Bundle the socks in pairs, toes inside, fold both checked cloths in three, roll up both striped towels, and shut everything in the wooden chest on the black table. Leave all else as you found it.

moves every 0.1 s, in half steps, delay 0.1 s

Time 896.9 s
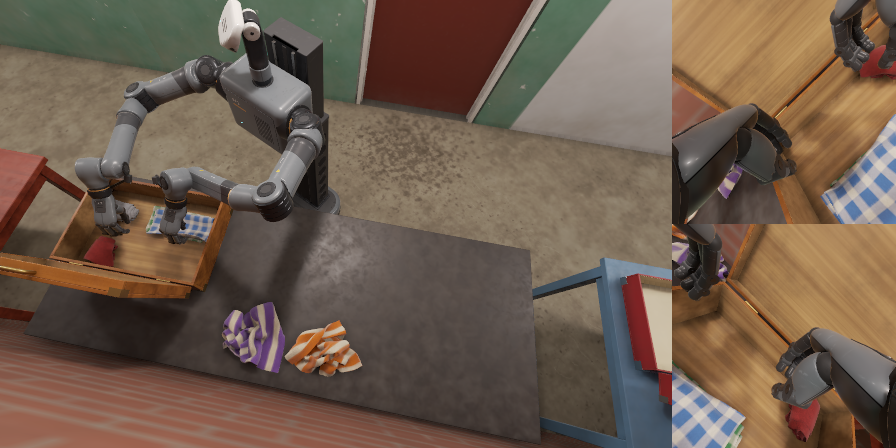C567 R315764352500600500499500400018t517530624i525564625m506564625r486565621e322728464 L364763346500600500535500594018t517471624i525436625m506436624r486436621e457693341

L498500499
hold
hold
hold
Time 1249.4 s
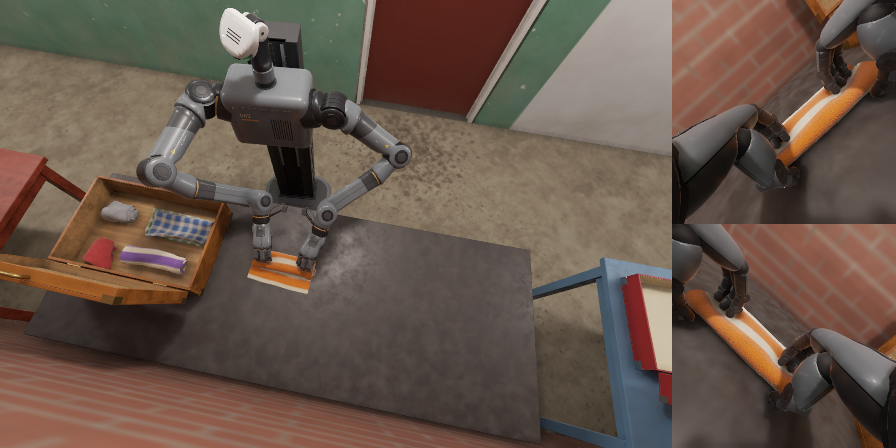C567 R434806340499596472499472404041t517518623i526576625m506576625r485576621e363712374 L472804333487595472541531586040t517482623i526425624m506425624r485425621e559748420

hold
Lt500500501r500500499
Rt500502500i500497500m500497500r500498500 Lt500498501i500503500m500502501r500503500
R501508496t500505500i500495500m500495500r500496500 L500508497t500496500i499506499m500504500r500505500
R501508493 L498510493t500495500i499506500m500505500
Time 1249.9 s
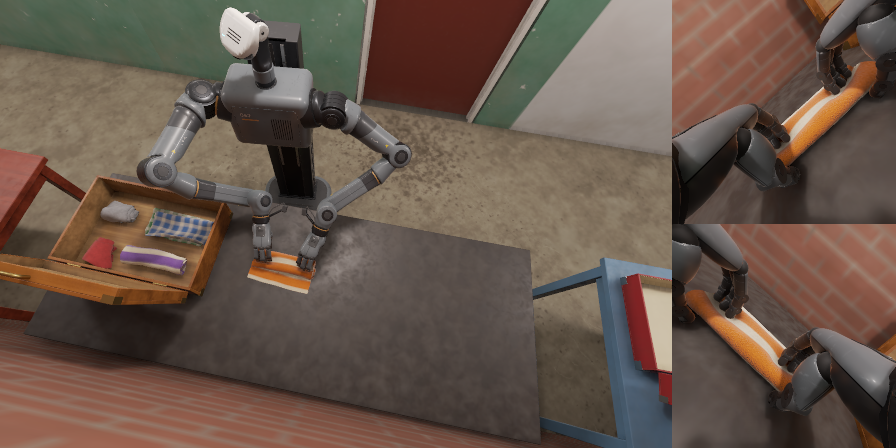C567 R434806340500596471499471404038t517520623i526574625m506574624r485575621e363712374 L472804332487595472541531586037t517481624i526427625m506426625r485426621e559748420

R501508493t500504500i500495500m500495500r500496500 L498510493t500495500i499506500m500505500r500505500
R499508494t500503500i500495500m500495500r500496500 L499508494t500496500i500505500m500505500r500505500
R499508494t500503500i500495500r500496500 L498508493t500496500i499506500m500504501r500505500
R498508493t500503500i500495500m500496500r500496500 L498508493t500496500i499506500m500505500r500505500
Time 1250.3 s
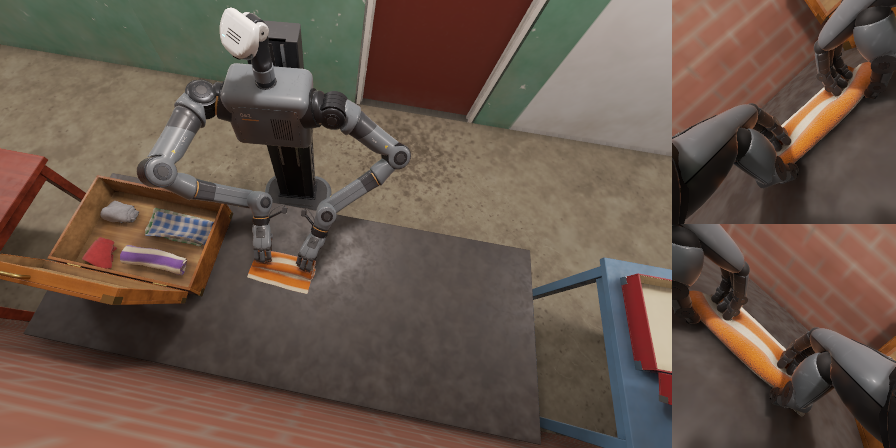C567 R434806339500596471499471404029t517524623i526569625m506569624r485570621e363712374 L471804331486595471541532585026t517475624i525433625m506432624r486432621e558749419

R499510492t500504500i500495500m500496500r500496500 L498508493t500496500i499506500m500505500r500505500
R499510492t500504500i500495500m500496500r500496500 L498510493t500496500i499507499m500505500r500505500
R498510493t500504500i500495500m500496501r500496500 L499510492t500495500i499507499m500505500r500505500
R498510493t500504500i500495500r500496500 L499512492t500495500i499507500r500505500
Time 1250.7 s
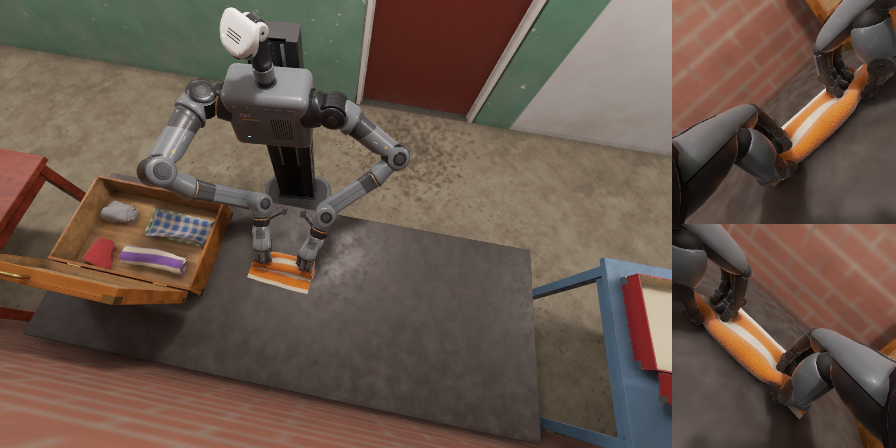C567 R434806337500596471499471404021t517527624i525564625m506565624r486566621e363712374 L471804330486595471541532585016t517471624i525439625m506438624r486438621e558749418

R499512492t500505500i499494500m500496501r500496500 L499512494t500495500m500504501r500505500
R499512492t500506500i499494500m500495500r500496500 L499512494t500494500i499506500m500504501r500505500
Rt500502500i499494500m500495500r500496500 Lt500493499i499508499m500505500r501506500
Rt500502499i499493499m500499500r500496500 Lt500497499i499508499m500506500r501506500
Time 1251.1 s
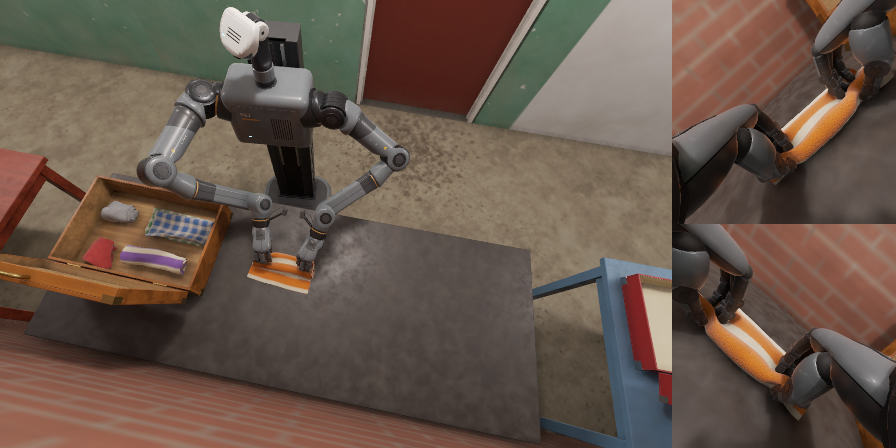C567 R434805336500596471499471404018t517526625i525560626m506561625r486562621e363712374 L470803329486595471541532585010t517469625i524444626m506441625r486442622e557750417

Rr500495500 Lt500495499i500505499m500501500r501507499
Rt501521494i499489496m500495498r501491500 Lt501479493i499512495m500505497r501508499
Rt503537487i499482492m500491497 Lt504463485i498519490m500509495
Rt506546478i498475487m500487494 Lt506453475i498525486m500513493
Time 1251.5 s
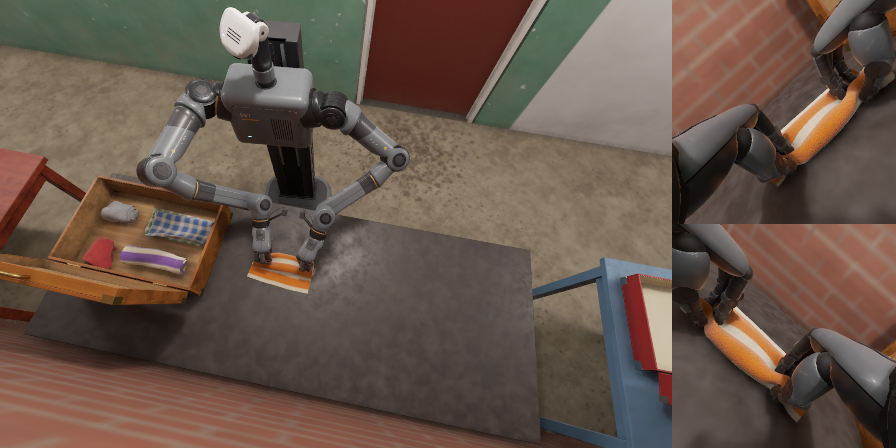C567 R434805336500596471499471404012t518531623i524556625m506561625r487557622e363712374 L470803329486595471541532585006t517469624i524448625m506443624r487448622e557750417

Rt505541479i498477488m500487494r501492496 Lt506455476m500513494r501508496
Rr501491496 Lt506457477i498526486r501508496
Ri498476488m500488495
Rt504537480r500495498
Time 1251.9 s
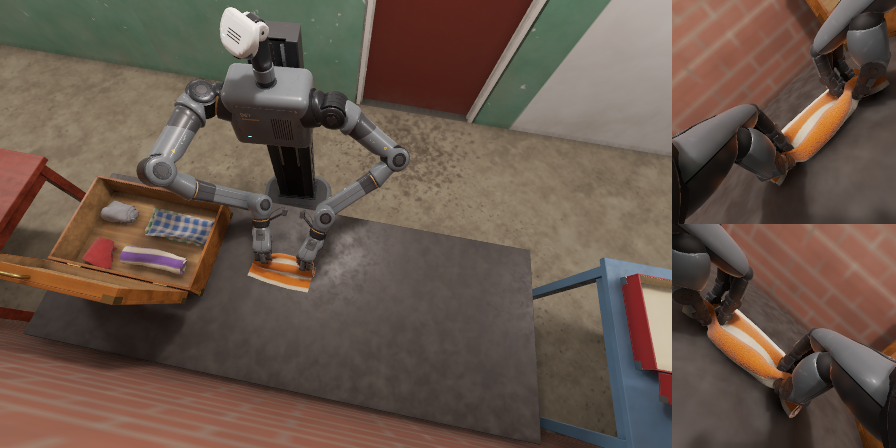C567 R434805336500596471499471404006t518536622i524556625m506559624r487554621e363712374 L470803329486595471541532585004t517465624i524446626m506443625r487452620e557750417

R496514499i498475488m500488495r500495498 Li498527486m500514494
Rt504538480m500487495 Li498528486
R496512499504502501500 L502512497
R494502495513500500500m500487494 L503500492512500497500t506458477m500514493
R493490489522500497500t505538479i498474487 L502490488522500495500
R494486485528500494500t505538479i498473487e482460506 L499488482527498491500e505472465
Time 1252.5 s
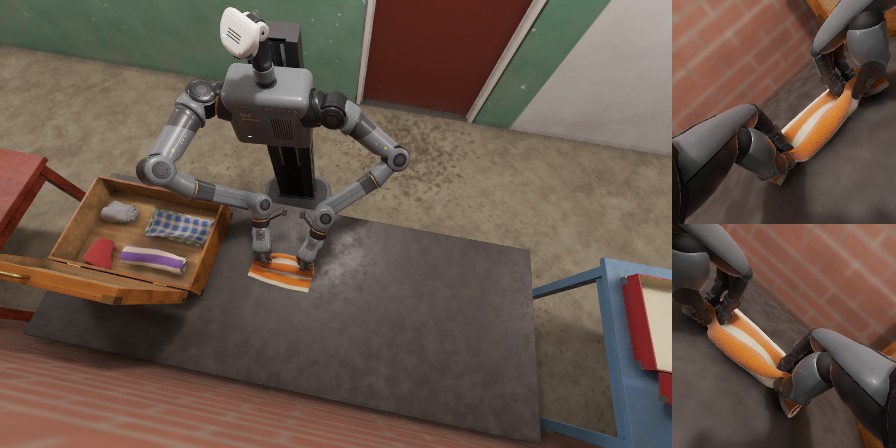C567 R434804336500597476499476403005t518536623i524556625m506559625r487553620e361709375 L470802329487596476542528587003t517465624i524446626m506444625r487454619e558745412

R492486484526500493500m500487494r500496498e485460506 L499486479529498492500e496452438
R492486478525500494500 L496486476528500494500i498528486e493442428
R491486473525500494500t505539479m500487494 L496484469526500493500m500512494
R491486467525500494500m500487494 L495486465525500491500
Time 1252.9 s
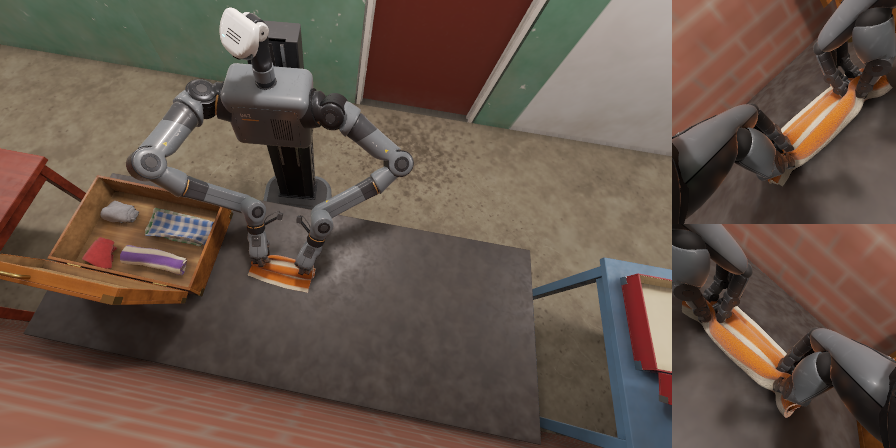C567 R433801332505600495498495400004t518536623i524555625m506558624r487550619e359701376 L469800325492600495542508590002t517465624i524446626m506446624r488455619e556737399

R489488466525500494500 L493488464525500491500t506457477i498528486
R487490464525500494500m500487494 L491490463525500494500
R487492462524500496500 L492490458525500494500
R488494460524500496500i498474487e525472494 L491492457525500494500m500512494
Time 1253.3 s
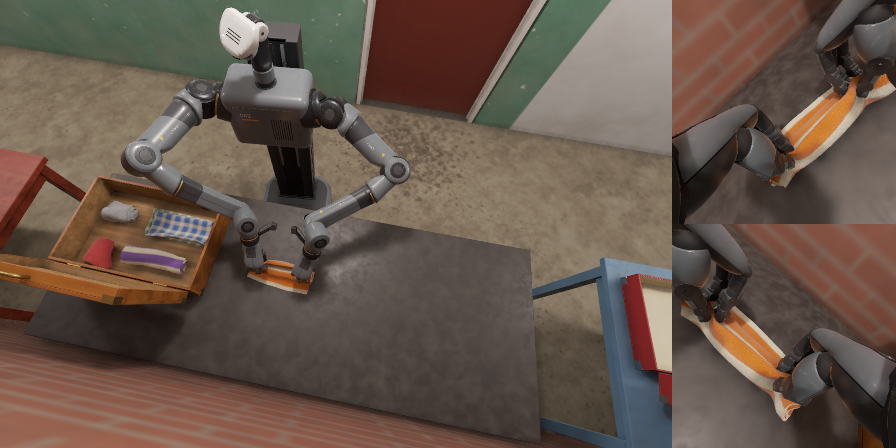C567 R431799326510599513498514401004t518536623i524555625m506557624r487550619e360696376 L468797318496599514542489590002t517465624i524447626m506446624r488456618e549733388

R490496458525500494500r500499500e529476492 L491494457525500491500t507456476i498528485
R488498460525500494500t505540478e530486491 L492498458525500491500
R487500462524498496500i498474487m500487494e529498490 L492500458523500493500
R489504463524498496500r500498500 L491504460523500493500
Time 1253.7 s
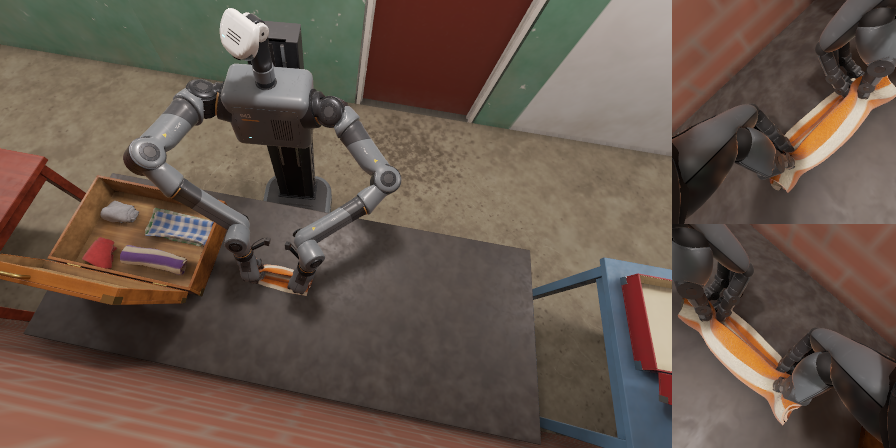C567 R429798317514594531499531405004t518536623i524555625m506557624r487549619e366693374 L466796309501595533541470586001t517465624i524448625m506446624r488456618e538731377

R490506464524500496500 L493506461523500493500i498528486
R491508470524500496500r500498499 L493508467525500494500
R491510473525500494500i498473487r500498499 L494510469523500493500
R493512477525500494500r500498499 L494512475523500493500
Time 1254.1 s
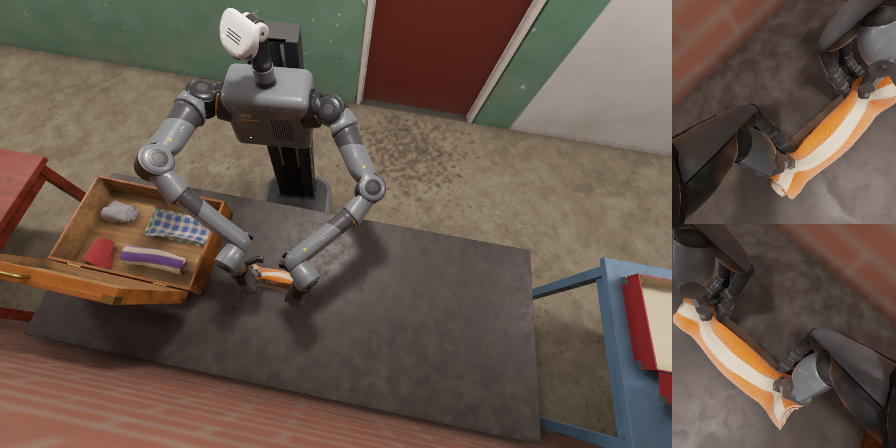C567 R427799311518587547500547412004t518536623i524555625m506557624r487548619e370702372 L464797302505587550540453579001t516465624i524449625m506447623r488456618e523731369

R494514482525500494500 L496512479523500493500i498527486
R496516486525498494500i498473486m500487494 L497514485523500493500m500511495
R496516492522498495500 L499514492523500493500
R497510498512500497500t506541478 L501510496
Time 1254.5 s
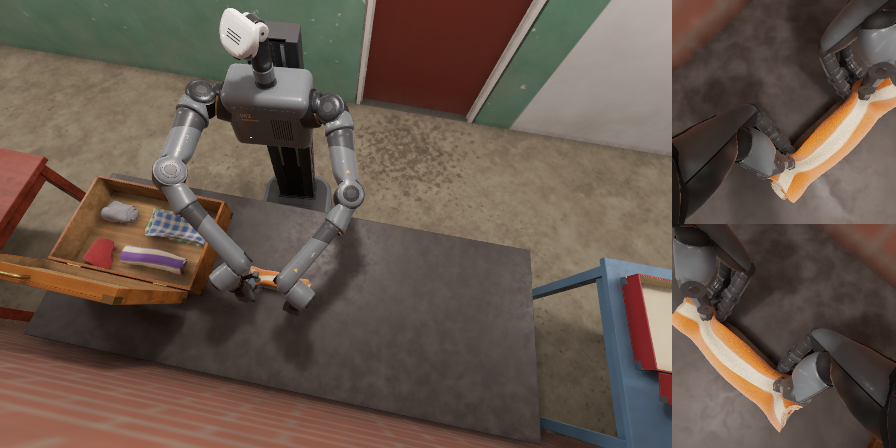C567 R427802307521576562503563422003t517536623i524554626m506557624r487547619e378714370 L463800299508576565537438569001t516466624i524449625m506448624r488456618e503729364

hold
R499498502500500500500m500487494 L504500501500500497500
hold
hold
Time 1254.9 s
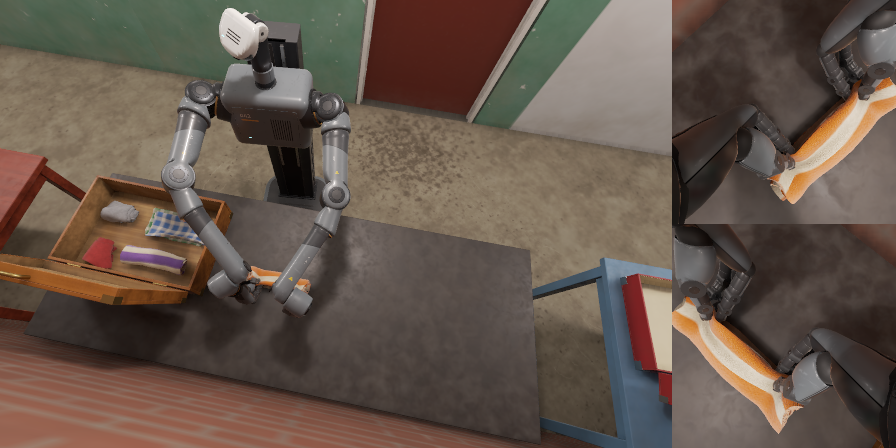C567 R426802307523573564504565424003t518536623i524555626m506557624r487547619e379715370 L463800299510573568536434566001t516466624i524449625m506448624r488456618e499729363

R498498499t505540479i498473487m500487494 L501498498500500500500t506456477i498526487r500499500
R498496499t502523492i499490497m500501500r499513504 L502494497t503473490i499509497m500496501r499486505
R498492499t499484503i502524503m500522503r497534507 L502492497t500513502i502474504m500468504r497464507
R500492497t500459500i504541500m500543501r495552502 L502492497t501541499i504453501m500455503r495446503
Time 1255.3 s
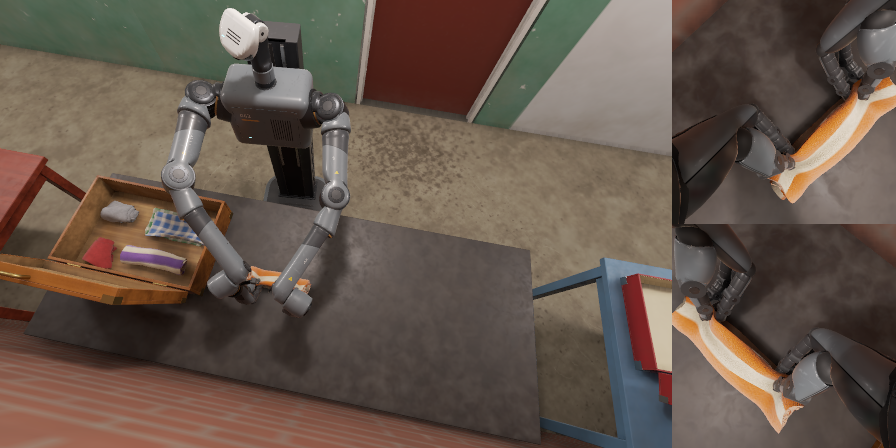C567 R426802307522573565504566425005t518537624i524557627m506559625r487553621e379714370 L463800298510573568536434566003t516465625i524447626m506445625r487449621e499729363

R499490494t500449497i505547496m500540499r496543499 L501492496t501551497i505449496m500454498
R499488494t500462496m500525498 L497490495t501539496i503466495m500473497r498476497
R498490493t500484497i501514497m500514498r498516497 L497488495t500515496i501486496m500488497r499487497
R498492493i500502499m500508498r499514496 L498490493i500496499m500494499r499489497
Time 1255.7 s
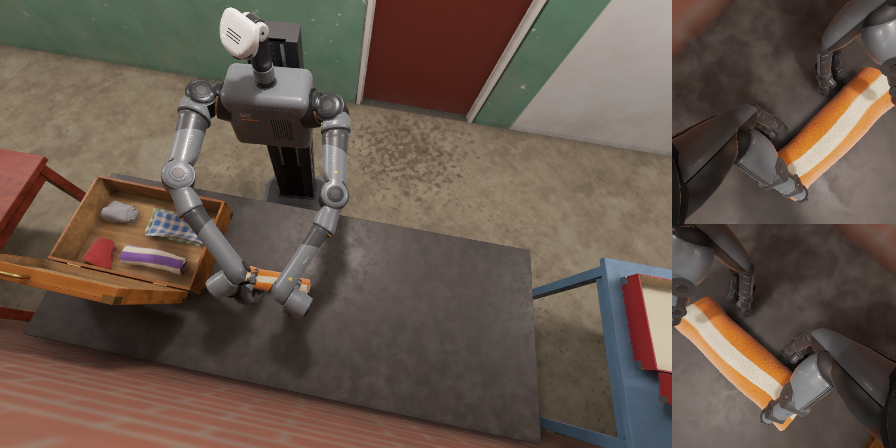C567 R426799306522573564504565424096t517489622i529605624m506600626r483597623e380714370 L463797298510573567536434566096t517512622i529397624m506397625r483401623e498727363

R499490492m500504499r499513496 L497490490t500499500m500498499r499494498
R498488493499500502500r499510497 L498486493r500498499
R501482496491498505500m500499500r499506498 L498480496489504501500m500501500r500501500
R501474498483496509500r500498501e480450499 L500474497479506501500
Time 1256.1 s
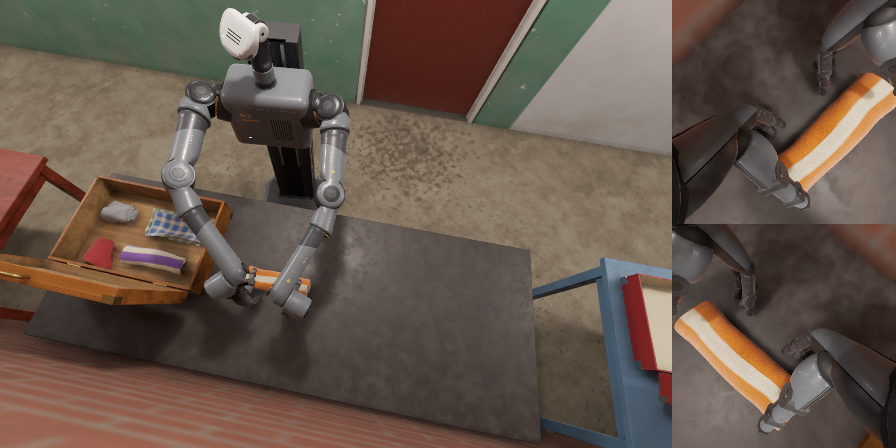C567 R425797305521574564503565424096t517488622i528600625m506606624r482611619e379711370 L463795296510574567537435566096t517511622i529395624m506394624r482394621e500726363

R503468500477496513500r501495502e478440503 L502472501476508501500e588490508
R503470502476496514500r501494502 L500472503475508503500e577488510
R501474508476498511500 L501474508473504504500
R500476516473500509500 L502476514471502508500
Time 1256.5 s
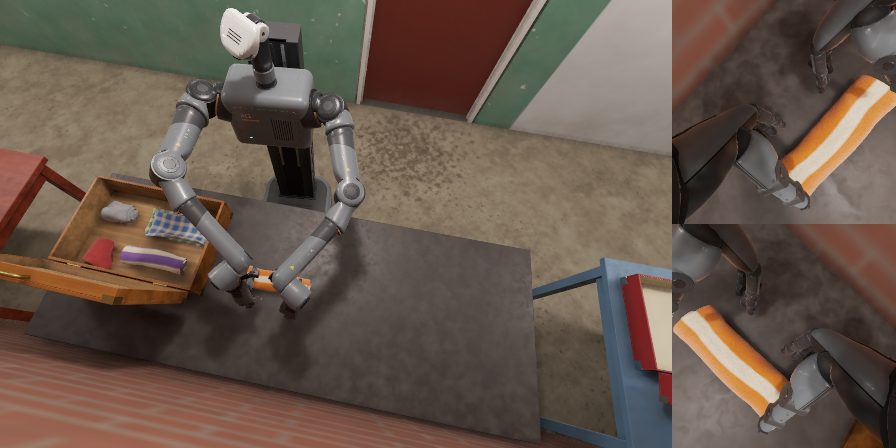C567 R426791304512585551500551414096t517489622i528600625m506605624r482606621e374699371 L463789295512585551541449575096t517511622i529395624m506395624r482395621e518725365

R504478521471500508500 L505476519471500508500
R505478522468500508500 L507478521471500508500
R504478521469500506500e495440516 L507480521471500508500
R504480521471500508500 L504482521470500509500
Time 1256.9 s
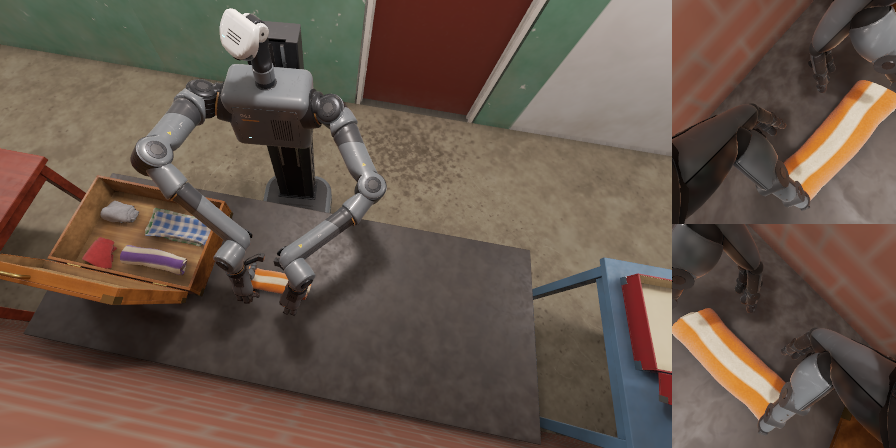C567 R426786307507595530498531405096t517489622i528600625m506605624r482605621e370685375 L464785298508595531544469585096t517511622i529395624m506395624r482395621e534725372

R503490522471500508500 L505488522470500509500
R504500527469500506500 L506498525471500508500
R505504529469500506500 L506504525471500508500
R504506527469500506500 L506506525471500508500
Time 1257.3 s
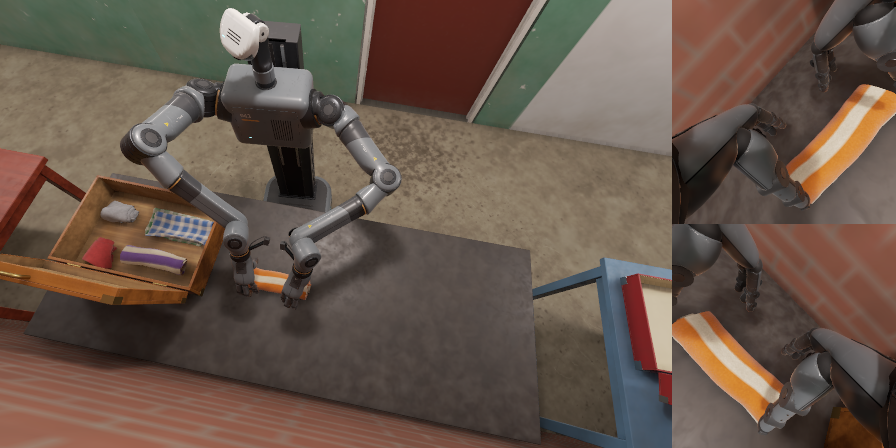C567 R427785312501600509497509400096t517489622i528600625m506605624r482605621e368681377 L465783303502600508545492589096t517511622i529395624m506395624r482395621e545726381

R505504517479500504500 L503504518481500505500
hold
hold
L501502498500500500500
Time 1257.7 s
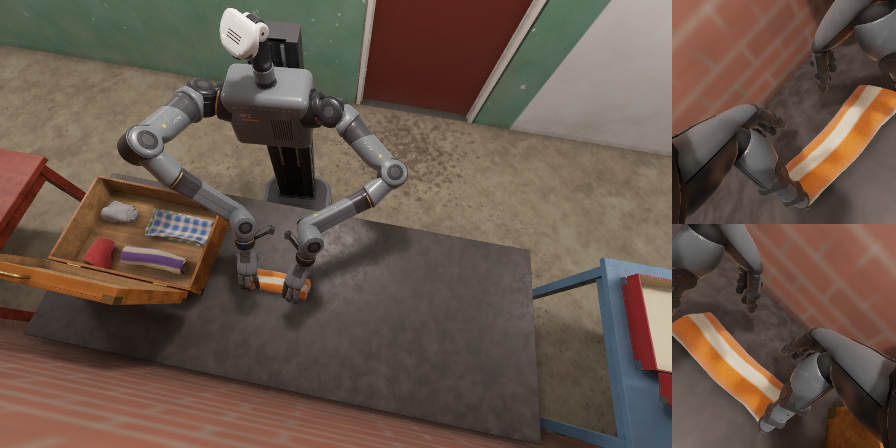C567 R428785315499600497497496400096t517489622i528600625m506605624r482605621e366683377 L465783305499600497545503589096t517511622i529395624m506395624r482395621e548728384

hold
hold
L500500500
hold
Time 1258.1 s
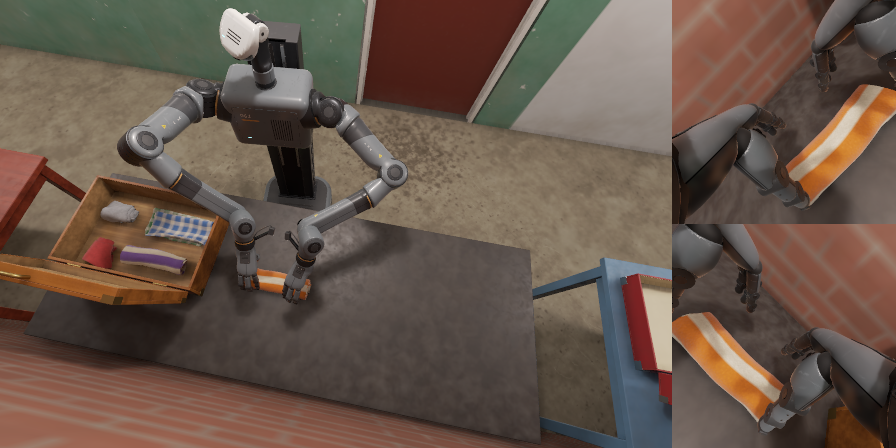C567 R427785315499600497497497400096t517489622i528600625m506605624r482605621e366683377 L465783305499600496545504589096t517511622i529395624m506395624r482395621e548728385

hold
hold
hold
hold
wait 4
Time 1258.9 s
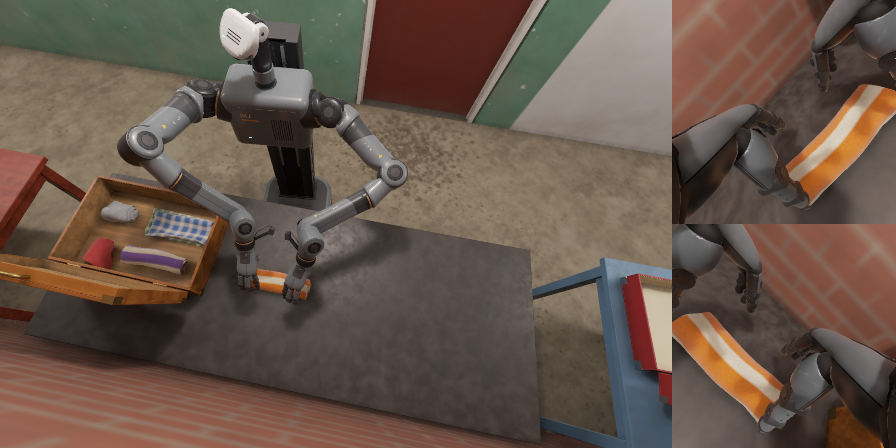C567 R427785315499600497497497400096t517489622i528600625m506605624r482605621e366683377 L465784305499600497545503589096t517511622i529395624m506395624r482395621e548728385

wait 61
R500514500500498500500e507508495 L500514503
R500530497500496500500e506516492 L502528504500498500500
R499536494501496498500 L502536504503496500500
R499536494501494498500 L502536501503496500500
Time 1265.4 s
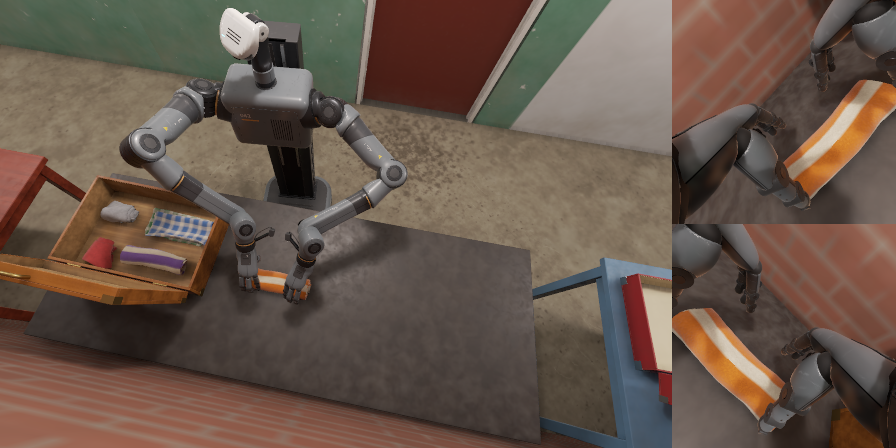C567 R427790314499600497500497400096t517489622i528600625m506605624r482605621e367686376 L466788306499600497543503590096t517511622i529395624m506395624r482395621e548731385

R498536496501494498500 L502536504501496498500
R498534499501496498500 L503536505501496498500
R500530500 L500530503
R501528498502498501500 L499528502
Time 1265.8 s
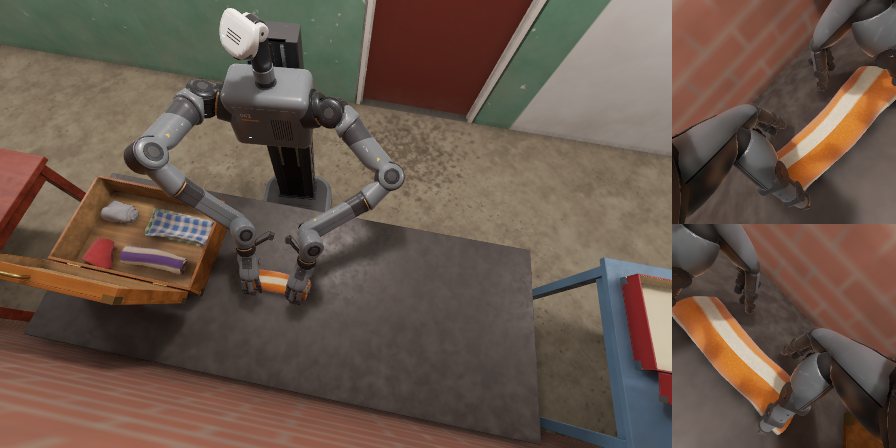C567 R427798313500600498503498400096t517489622i528600625m506605624r482605621e367692374 L466796306500600498541501591096t517511622i529395624m506395624r482395621e546734386

R501526498 L500526500
R500526500501500498500e507516495 L500526500502500501500
R499524502 L500524500
R499524502 L502526501
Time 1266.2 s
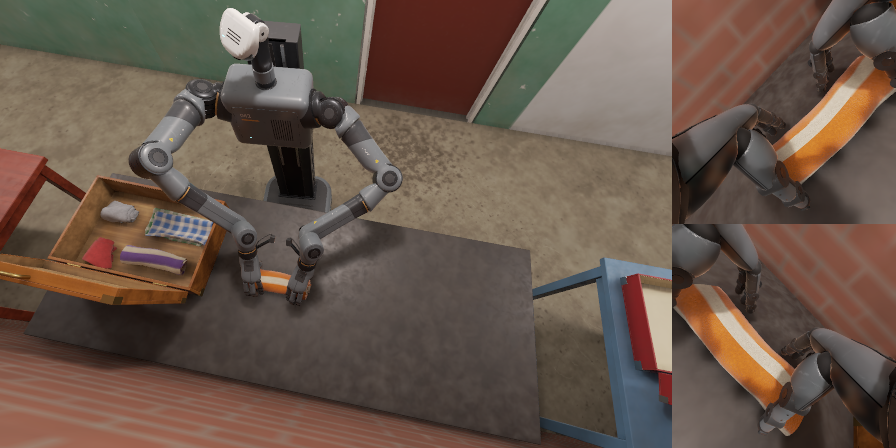C567 R427803313500600499503499400096t517489622i528600625m506605624r482605621e368696373 L466801306499600499541501591096t517511622i529395624m506395624r482395621e545737386

R500526500 L500526500501500498500
R501524498502500501500 L500524500
R500514500 L500514500
hold
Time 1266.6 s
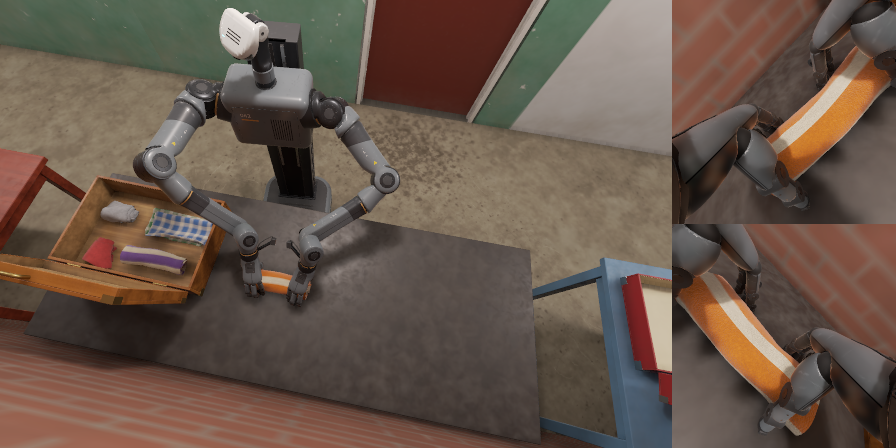C567 R427808313499600500503500400096t517489622i528600625m506605624r482605621e369699372 L466806306500600500541500591096t517511622i529395624m506395624r482395621e544739386

hold
R500500500
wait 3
L498500499
R501500498
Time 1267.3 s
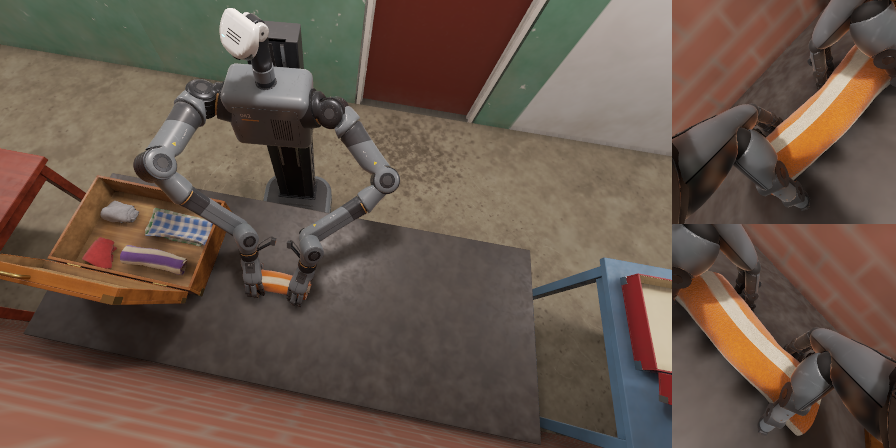C567 R427808313499600500503500400096t517489622i528600625m506605624r482605621e369700372 L466806306500600500541500591096t517511622i529395624m506395624r482395621e544739386

hold
R500502500
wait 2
Rm500500501
Rt500501500i500501499m500497500r500498500 Lt500494501i500504501m500502500r500503500
Rt500506501i500495499m500492500r501492500 Lt500487501i499510501m500508500r501508500
Rt500510501i499491499m500488500r501487500 Lt500483501i499514500m500512500r501513500
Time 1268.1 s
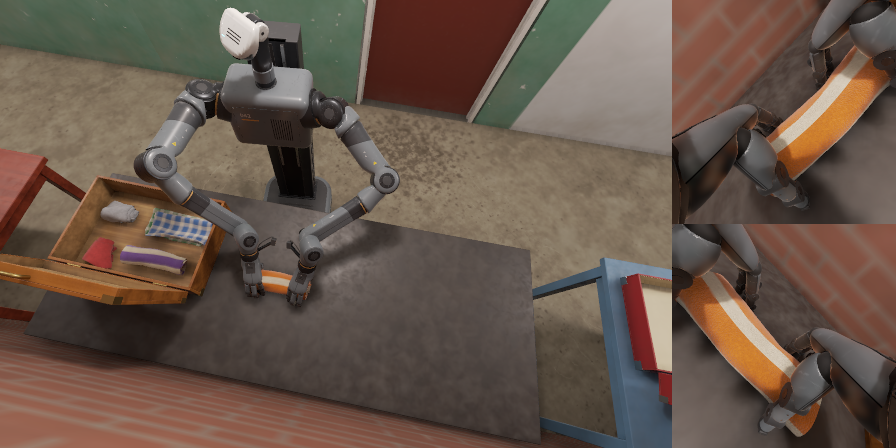C567 R427808313499600500503500400096t517489623i528599626m506604624r482604621e369700372 L466806306500600500541500591095t517508623i529398625m506396624r482396621e544739386

R500500500t500514501m500487500r501487500 Lt499486500i499511499m500512500r501513500
Rt500513500i499492499m500487500r501488500 Lt499486500i499510499m500512500r501513500
Rt500512500i499489500m500487500r501488500 Lt500485500i499512500m500512500r501513500
Rt499512500i499487500m500488500r501488500 Lt500485500i499514500m500512500r501512500
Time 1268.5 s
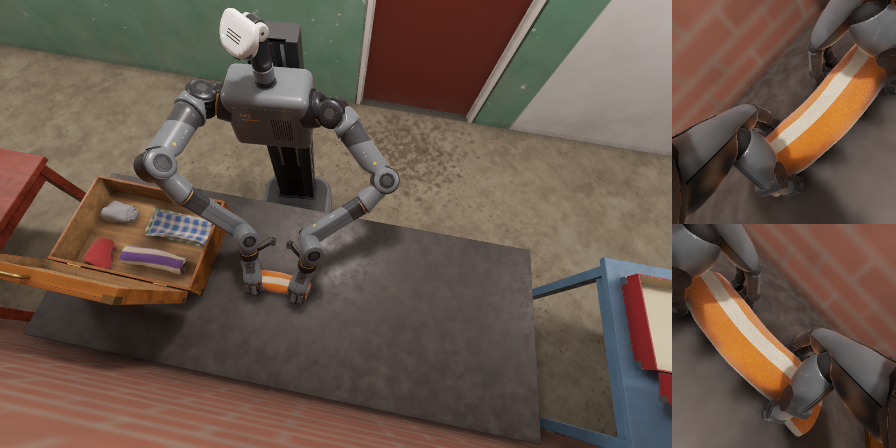C567 R427808313499600500503500400069t517504624i527589624m506590624r484588621e369700372 L466806306500600500541500591061t516490623i527413624m506411624r484412621e544739386

Rt500513500i499488500m500488500r501488500 Lt500488500i499513500m500512500r501512500
Rt500512500i499488500m500488500r501488500 Li499511500m500512500r501512500
Rt500510500i499490500m500488500r500495500 L501500498t500499500i500504500m500511500r500505500
Rt500510500i500495500m500496500r500495500 Lt500499500i500504500m500505500r500505500
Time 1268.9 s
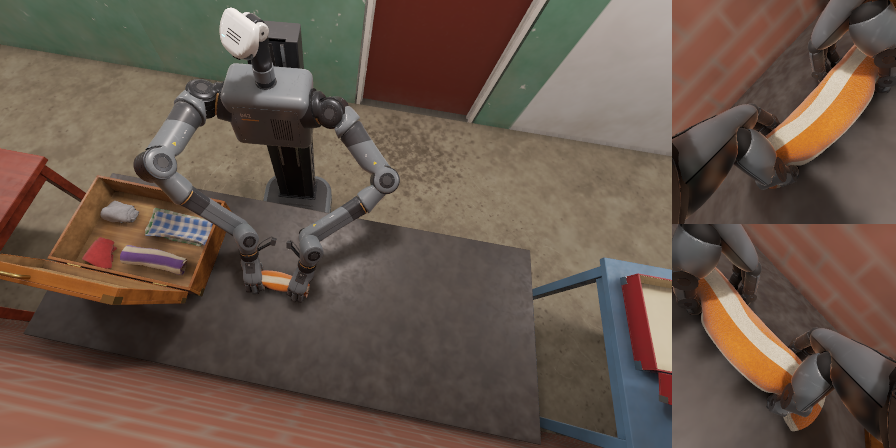C567 R427808313500600500503500400043t517516624i526574625m506575624r485573621e369699372 L466806306500600500541500591035t517478624i526427625m506425625r485427621e544739386

Rt500503500i500496500m500496500r500497500 Li500502500m500501500r500504500
Rt500504500 Lt502482496i499511498m500504499r500505500
Rt500504499m500499500r500497500 Lt503467489i498519495m500510497r500504500
Rt501520495i499489497m500495498r501494500 Lt503466487i498519494m500511496r500504500
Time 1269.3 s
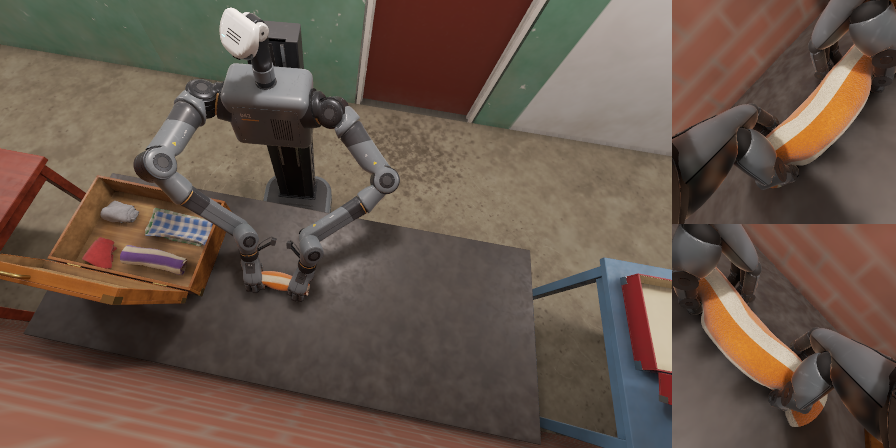C567 R427808313500600500503500400034t517520624i526570625m506570624r485570621e369699372 L466806306500600500541500591025t518472623i525433624m506429624r486432621e544739386

Rt503532490i499482495m500491498 Lt501479492i499513496m500509497r500505500
Rt503527491m500492498r500495500 Lt500491497i499508498m500505499r500505500
Rt501513496i499491498r500496500 Lt499497500i500504500m500503500r500504500
Rt500503500i500494499m500498500r500496500 Lt499500501i500503500m500502500r500504500
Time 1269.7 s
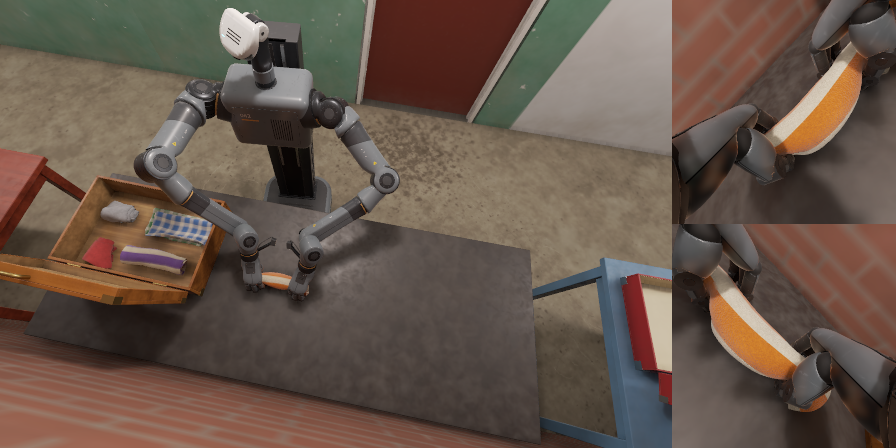C567 R427808313499600500503500400008t518538620i525562623m506564623r486564621e369700372 L466806306500600500541500591011t519463620i525437623m506434623r486436621e544739386

Rt500499501i500496499r500496500 Lt499502501i500503500m500502500
Rt500497502i500497500m500499501r500496500 Lt499502501i500502500r500503500
Rt500497501i500498500 Lt499501500i500501500
Rt500497501 Lt499501500m500501500
